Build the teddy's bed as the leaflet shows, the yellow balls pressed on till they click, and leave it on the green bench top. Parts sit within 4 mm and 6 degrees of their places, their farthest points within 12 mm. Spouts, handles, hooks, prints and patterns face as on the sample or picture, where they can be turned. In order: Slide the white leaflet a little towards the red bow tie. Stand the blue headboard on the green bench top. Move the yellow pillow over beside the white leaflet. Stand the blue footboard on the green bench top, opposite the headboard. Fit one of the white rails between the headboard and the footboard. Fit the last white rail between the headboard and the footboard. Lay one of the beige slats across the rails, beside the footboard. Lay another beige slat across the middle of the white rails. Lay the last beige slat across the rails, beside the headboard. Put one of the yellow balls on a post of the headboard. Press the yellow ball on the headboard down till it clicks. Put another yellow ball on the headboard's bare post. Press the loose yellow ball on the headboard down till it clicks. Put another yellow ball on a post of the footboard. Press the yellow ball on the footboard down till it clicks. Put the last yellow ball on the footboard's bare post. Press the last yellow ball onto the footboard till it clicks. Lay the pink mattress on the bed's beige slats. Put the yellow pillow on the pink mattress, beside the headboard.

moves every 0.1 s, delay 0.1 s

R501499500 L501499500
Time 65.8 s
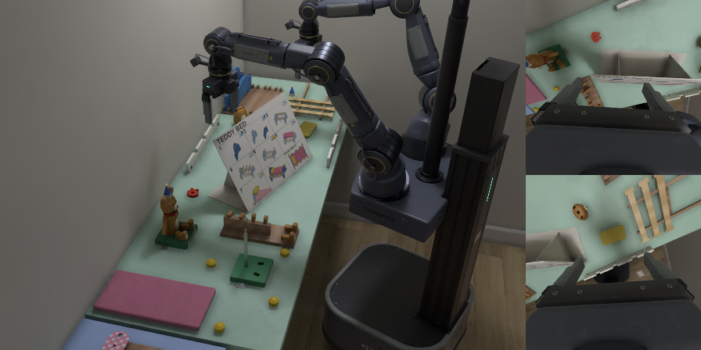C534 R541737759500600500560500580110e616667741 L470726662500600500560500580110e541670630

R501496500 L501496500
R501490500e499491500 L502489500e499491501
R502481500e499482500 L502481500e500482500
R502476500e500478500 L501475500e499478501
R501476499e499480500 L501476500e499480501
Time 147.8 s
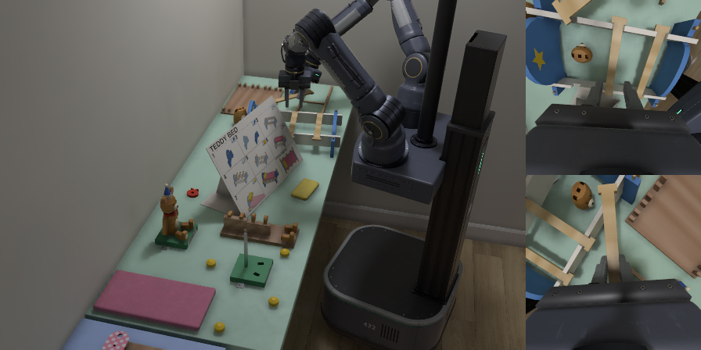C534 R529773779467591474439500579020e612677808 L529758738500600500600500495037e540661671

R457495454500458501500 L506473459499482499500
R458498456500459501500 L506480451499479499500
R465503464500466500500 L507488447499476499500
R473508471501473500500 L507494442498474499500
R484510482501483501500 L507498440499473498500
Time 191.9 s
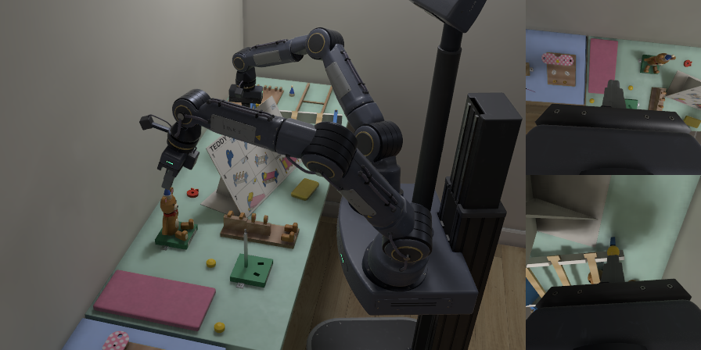C534 R487766726500600500401500515000e547680686 L443711548467594509525500597000e533661508

R500463493500501500500
R500462490500502500500
R501461486500503500500
R501462480500504500500
R501464475500505500540
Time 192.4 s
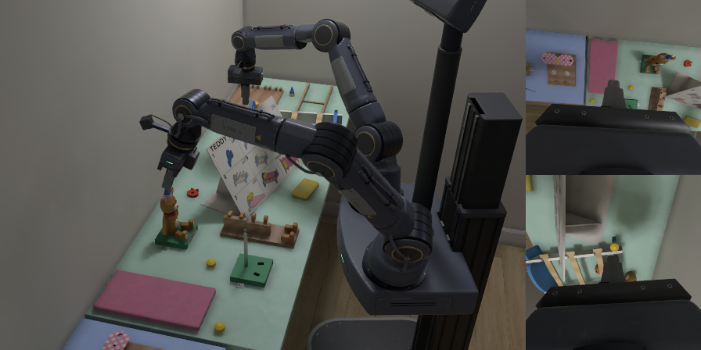C534 R486744719500600500402500519000e552669679 L443711548467594509525500597000e533661508

R500466467500506500540
R500471460500507500540
R499477453500508500540
R499483448499509500540
R499491444499511500539
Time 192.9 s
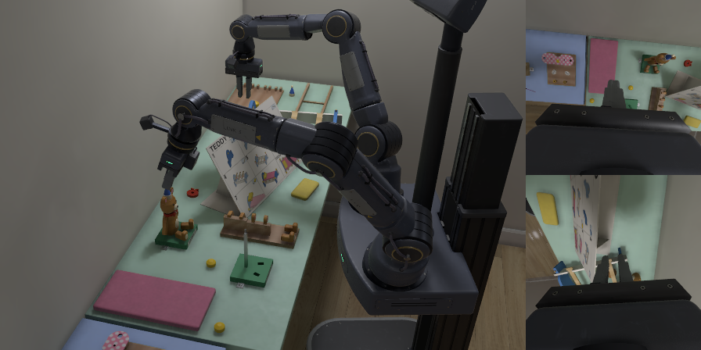C534 R485730697500600500406500533031e558659668 L443711548467594509525500597000e533661508

R499496439500512500500
R499501438500511501500
R499504438499511501500
R498507437499512501500
R497509439499512501500e494500495
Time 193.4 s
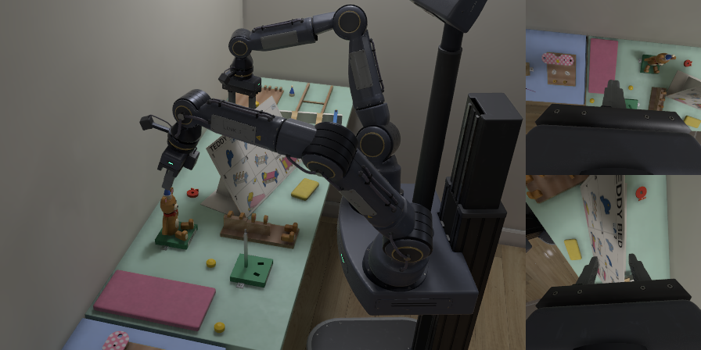C534 R484732663498600500415498553055e561653661 L443711548467594509525500597000e533661508

R497512438499512501500
R496514440499512501500
R495517439498511502500
R495520441498511503500
R494522442498511503500
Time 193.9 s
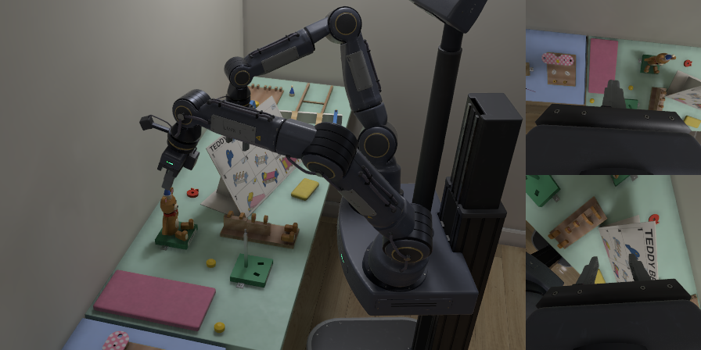C534 R481741630495600499428497570055e553654657 L443711548467594509525500597000e533661508

R493524443498511503500
R493527445499511503500
R492530445499511504500
R492530445499510504500
R493528445499510503500
